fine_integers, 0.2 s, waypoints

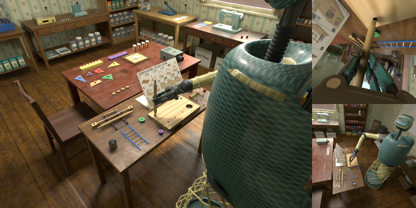R 679 -147 169, 61 61 -51, -71 70 0, 21. Base. Camera -87 604 977, 56 -55 -62, -70 -72 0
67884,-14738,16907,-8231,19739,4703,2061,0,0,0

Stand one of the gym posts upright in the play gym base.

67826,-14581,16779,-8193,19658,4739,0,2,0,1
